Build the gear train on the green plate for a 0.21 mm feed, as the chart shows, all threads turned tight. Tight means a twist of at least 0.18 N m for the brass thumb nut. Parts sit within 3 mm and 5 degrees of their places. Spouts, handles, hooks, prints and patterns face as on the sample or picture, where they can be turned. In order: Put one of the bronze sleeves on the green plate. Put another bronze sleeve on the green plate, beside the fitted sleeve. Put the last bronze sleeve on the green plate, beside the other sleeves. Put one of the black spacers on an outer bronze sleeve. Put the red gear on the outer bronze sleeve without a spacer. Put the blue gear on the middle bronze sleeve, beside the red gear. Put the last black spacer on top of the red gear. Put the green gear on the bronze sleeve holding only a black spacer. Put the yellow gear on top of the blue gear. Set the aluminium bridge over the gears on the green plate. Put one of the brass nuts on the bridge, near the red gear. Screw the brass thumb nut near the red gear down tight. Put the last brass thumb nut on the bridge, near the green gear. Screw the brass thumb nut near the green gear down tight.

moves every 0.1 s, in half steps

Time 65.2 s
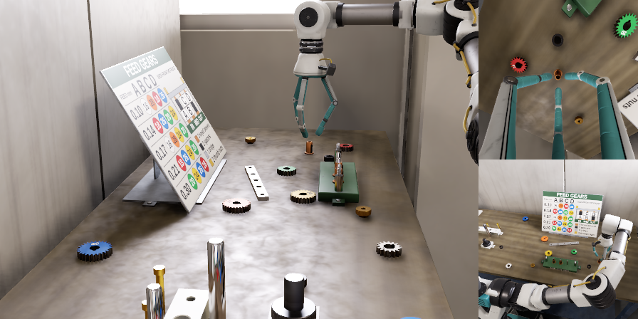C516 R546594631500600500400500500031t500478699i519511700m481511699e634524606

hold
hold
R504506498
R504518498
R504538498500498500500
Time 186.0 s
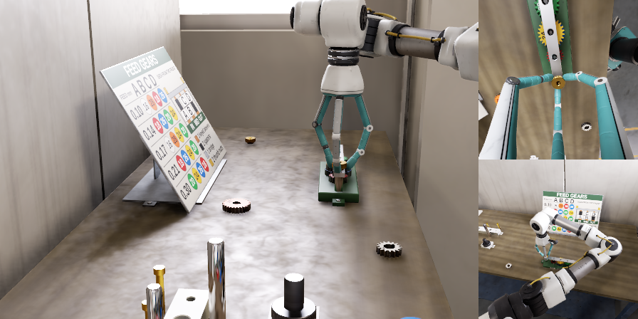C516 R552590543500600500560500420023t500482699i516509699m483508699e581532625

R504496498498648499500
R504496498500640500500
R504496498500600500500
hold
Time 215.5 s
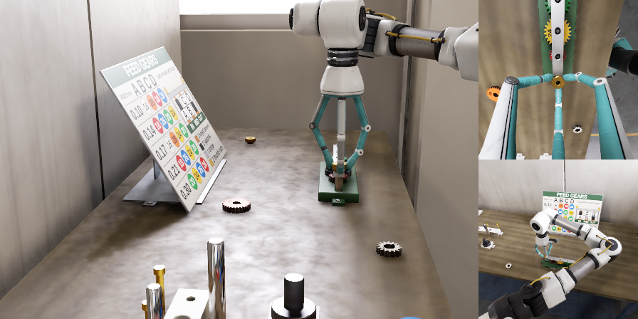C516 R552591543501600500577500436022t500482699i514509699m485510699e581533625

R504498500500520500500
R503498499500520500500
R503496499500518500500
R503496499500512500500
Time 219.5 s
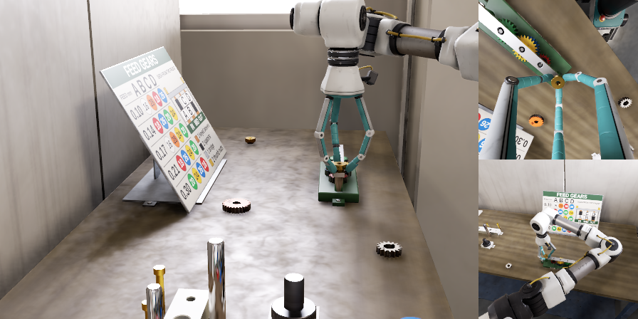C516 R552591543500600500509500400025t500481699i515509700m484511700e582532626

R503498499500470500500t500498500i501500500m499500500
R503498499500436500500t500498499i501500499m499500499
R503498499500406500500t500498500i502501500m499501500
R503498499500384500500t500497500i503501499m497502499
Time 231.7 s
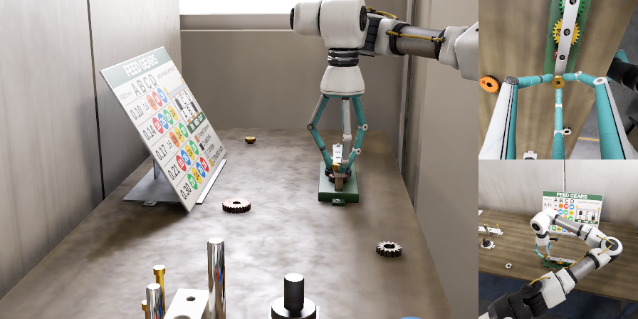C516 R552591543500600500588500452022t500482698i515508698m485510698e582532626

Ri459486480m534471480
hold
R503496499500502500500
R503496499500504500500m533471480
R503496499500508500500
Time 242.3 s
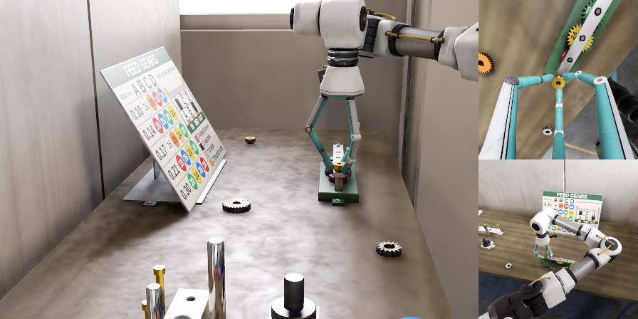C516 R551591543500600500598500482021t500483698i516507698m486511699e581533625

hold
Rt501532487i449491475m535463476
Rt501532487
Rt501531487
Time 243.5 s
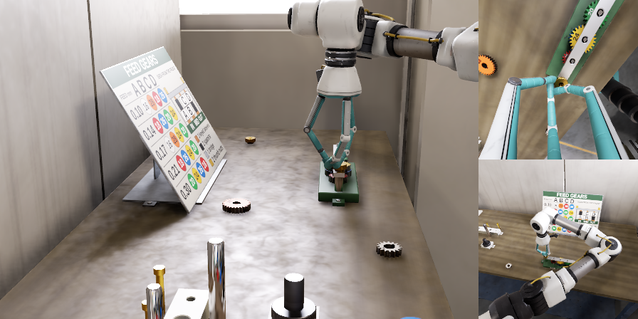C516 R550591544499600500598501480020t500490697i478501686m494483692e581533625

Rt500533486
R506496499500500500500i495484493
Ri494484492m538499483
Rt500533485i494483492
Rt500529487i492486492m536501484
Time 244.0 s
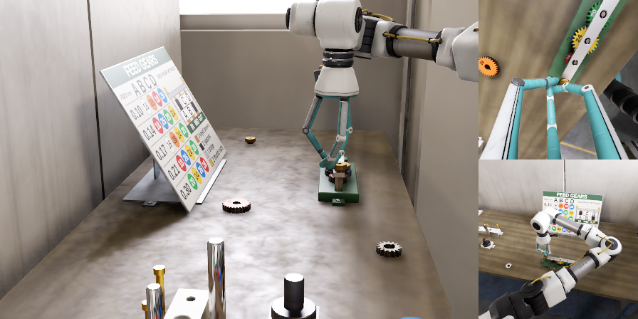C516 R548591544498600500598502479017t500497695i480496687m498480691e581533625

hold
R521492497
R521488497
R521480497
R519472496500498496500
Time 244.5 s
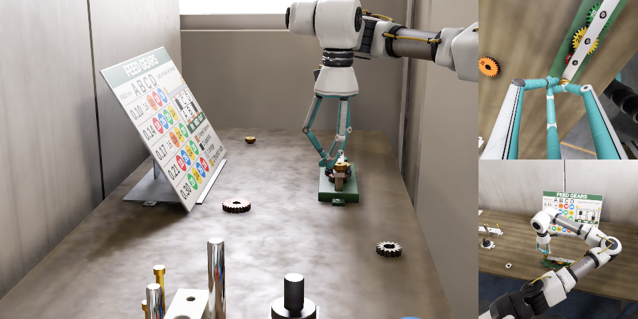C516 R548591544498600500598502479017t500497696i479495687m499479691e581533625

R519468496
R519472496m533503485
Rt500519492i497492496m524507491
Rt500511496i506497502m515512498
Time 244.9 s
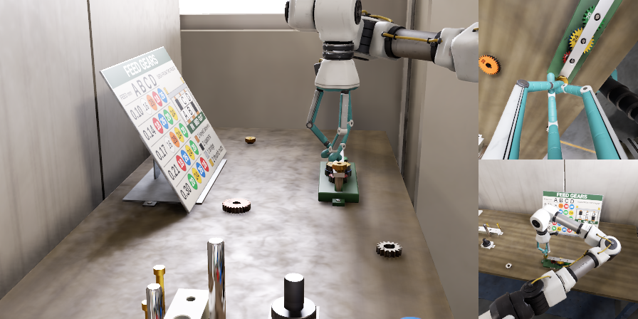C516 R550587544500600500598500480026t500511690i475497685m509480687e580533624

Rt500497504i514497508m503513505
Rt500490507i522501512m494518509
Ri522501511
Rt500489506i523502510m493518507
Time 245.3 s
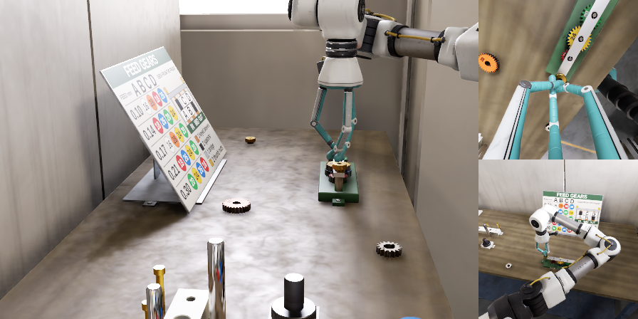C516 R550587543500600500598500480014t500507695i482500691m502485694e580533624

Rt500490504m495516505
R500498500
R500498500m499514503
Ri517499506
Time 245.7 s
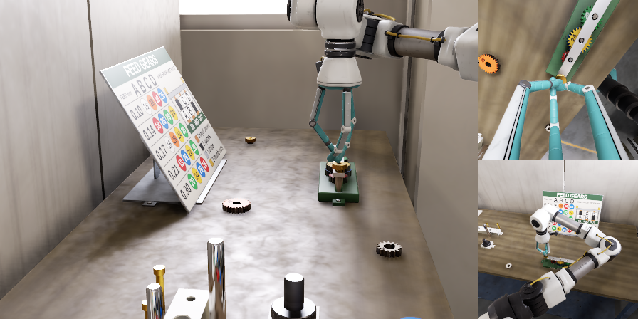C516 R550587544500600500598500480009t500505697i485502693m498487696e580533625

Rt500493503
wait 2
Rt500492503i517500506m498512503
Rt500485503i523503506m492515503
Rt500476503i532508506m484520503
Rt500471503i536510506m480522503
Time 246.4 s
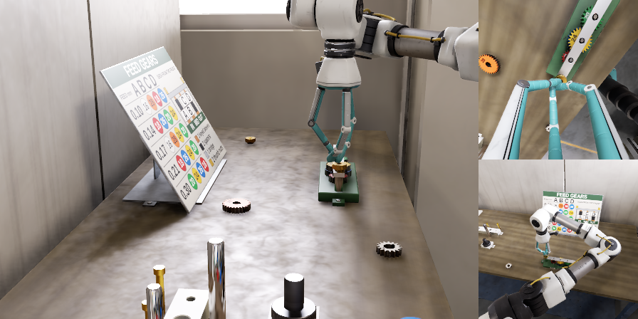C516 R550587544500600500598500480003t500496698i495505696m490493698e580533624

Ri525509504m487517502
Ri509504500m494507500
hold
hold
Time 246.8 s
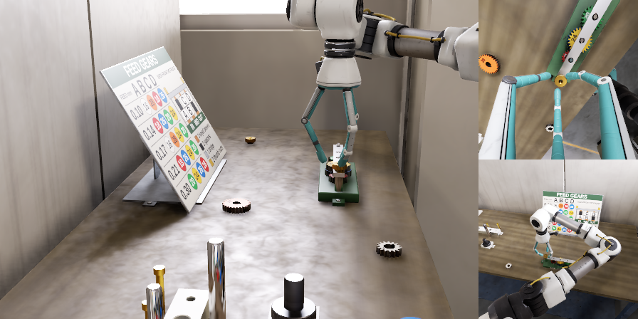C516 R550587544500600500598500480037t500475700i521513699m478511699e580533624

hold
R508494498m500501500
R511490498
R514488497
R514488497
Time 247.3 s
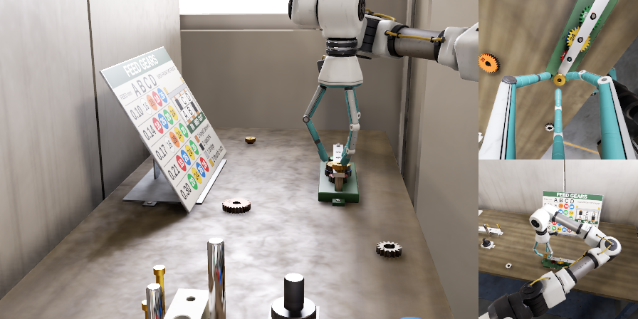C516 R551586544500600500598500480037t500475700i522513699m478513699e580533624

hold
hold
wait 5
R504496498
R505496496
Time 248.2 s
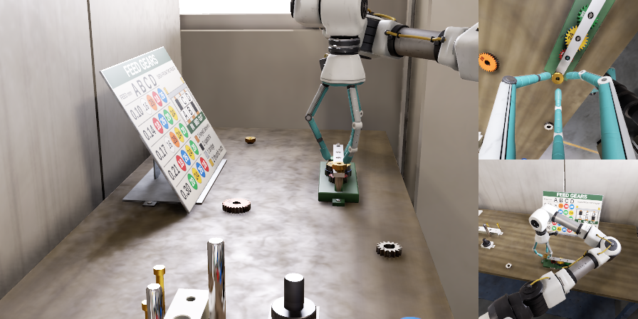C516 R552585543500600500598500480037t500475700i522513699m478513699e580533624

hold
hold
hold
R503500499499492502500
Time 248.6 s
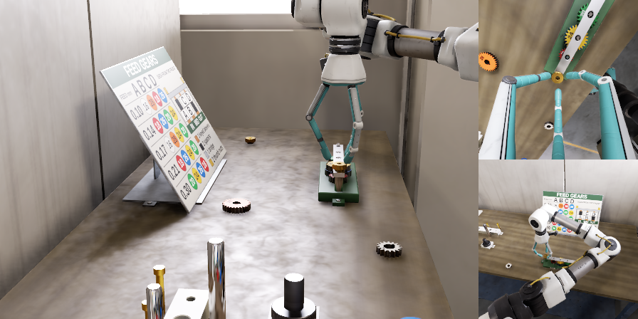C516 R552585543500600500598500480037t500475700i522513699m478513699e580533624

R503504499499480502500
R503508499500462500500
R503512499500450500500
R501512498500450500500
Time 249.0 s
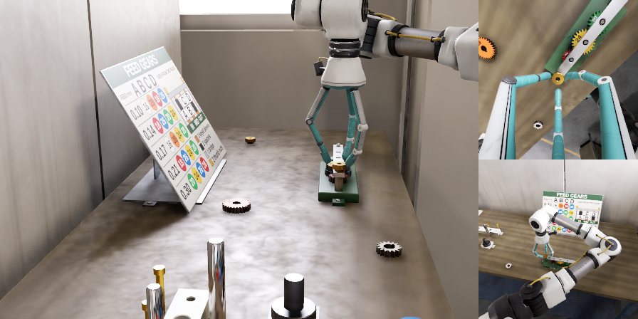C516 R552587543500600500600500502037t500475700i522513699m478513699e580533625

R503512499500462500500
R503514499500478500500
R503518499
hold
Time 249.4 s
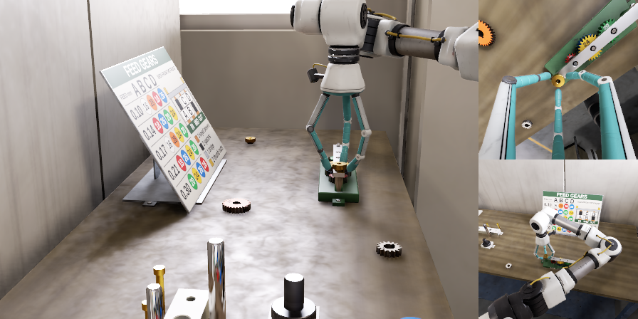C516 R552590543500600500599500516037t500475700i522513699m478513699e581533625

hold
hold
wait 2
Rt500506499i497498500m504498500
hold
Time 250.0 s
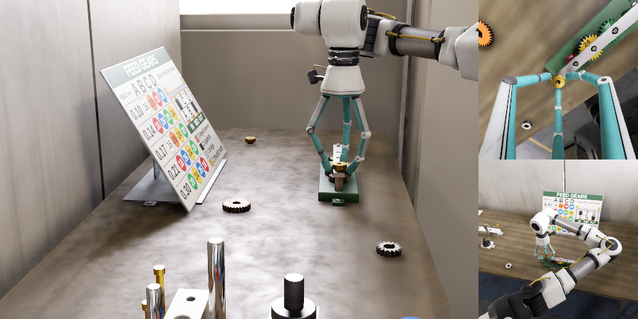C516 R552591543500600500599500516033t500478699i520512699m480512699e581532625

R503498499t500506499i497498500
Rt500499500i497498500m504498500
Rt500499500i497498500
Ri497498500m504498500
Ri501500500m504498500
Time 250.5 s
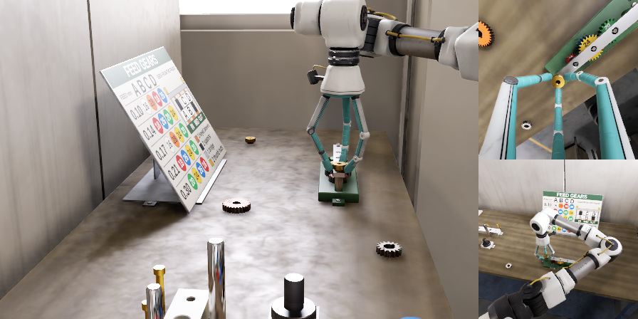C516 R552591543500600500599500515027t500479699i517510699m484509699e581532625

Rt500505499i493496498m507496498
Rt500518494i478488491m521488491
Rt500523492i471484488m528484487
Rt500521492
R504496498500502500500
R504496498500510500500
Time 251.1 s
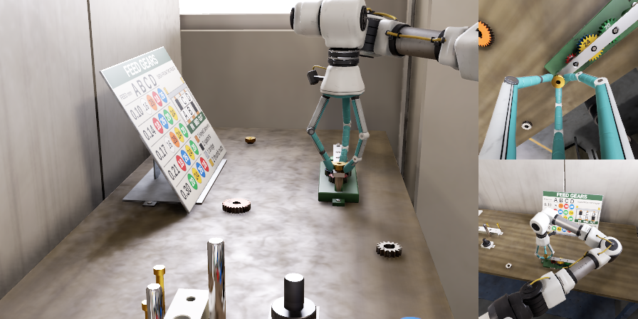C516 R552591543500600500599500515022t500482698i515509699m486509699e581532625

R504496498500522500500m526483487
R504496500499534502500
R504496500499540502500
R504496500500534500500
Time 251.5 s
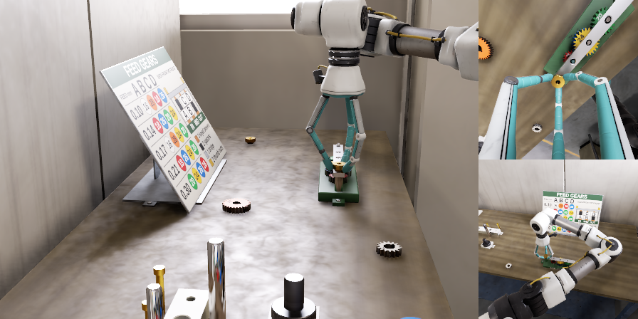C516 R552591543500600500600500496022t500481698i515509699m486509699e582532626

R503496499500520500500
Rt500524492i470483486m530482486
Rt500520493i473485488m526484488
hold
hold
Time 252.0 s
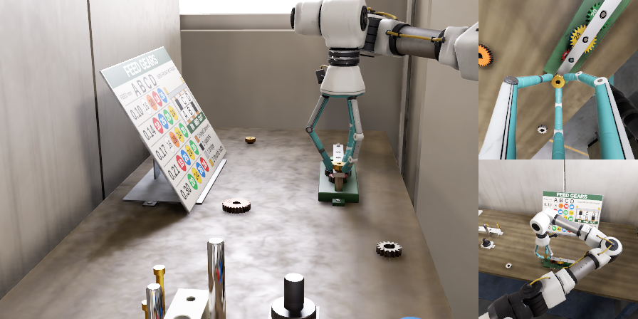C516 R552591543500600500600500490022t500481698i515509699m486509699e582532626

R503496499500510500500
R503496499500520500500
R503496499500528500500
R503496499500530500500
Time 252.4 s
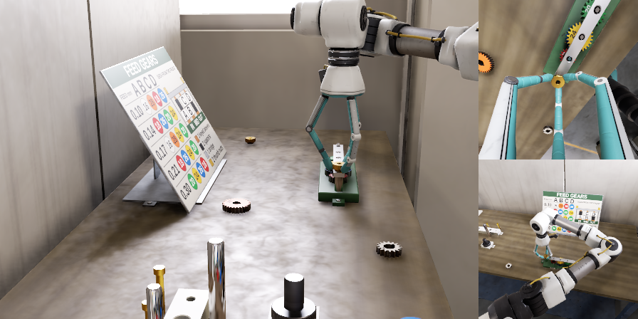C516 R552591543500600500598500479022t500481698i515509699m486509699e582532626

R503496499500530500500
R503496499500528500500
R504496500500520500500
hold
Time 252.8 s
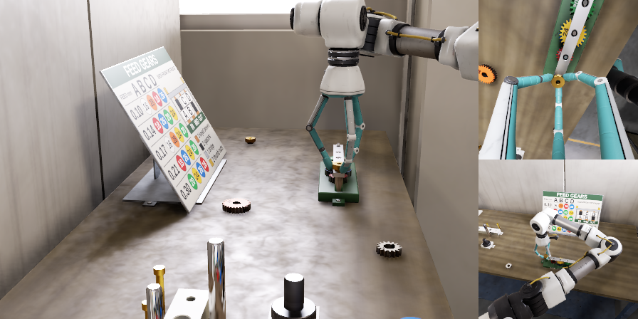C516 R552591543500600500594500465022t500481698i516508699m487509699e581532626

R504496500t500523492i469484486m529480486
Rt500526490i465482483m532478483
Rt500529488i461480480m536476480
R504496500500502500500
R504496500500508500500
R506496499500516500500t500529489m535475480
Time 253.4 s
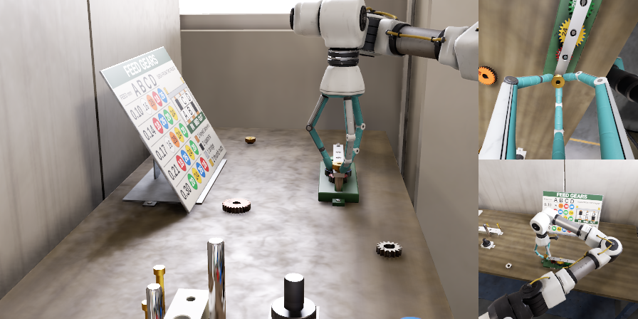C516 R552591543500600499593499463022t500482698i516508699m487509699e582532626

R506496499502520501500
R506496499502522501500
R504496500500522500500i460482480
R504496500500522500500i459483480m532473481
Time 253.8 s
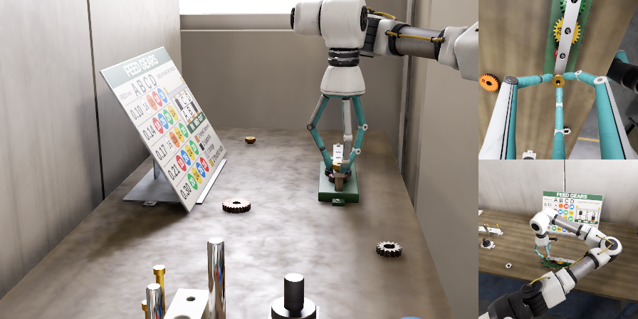C516 R552591543500600500588500452022t500482698i517507699m488510698e581532625

R504496500500516500500
hold
Ri458484480m532472481
hold
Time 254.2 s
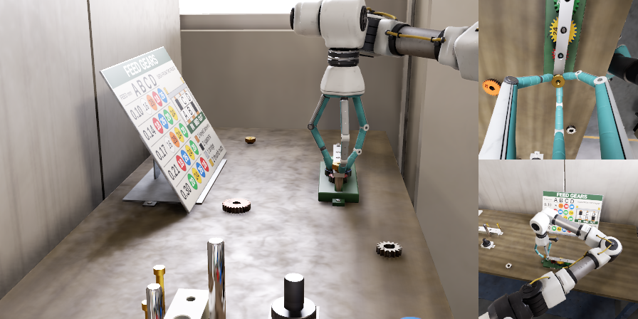C516 R552591543500600500584500446022t500482698i517507699m488510698e581532625

Ri457484479m531471480
R504496500500502500500
R504496500500510500500
R504496500500516500500
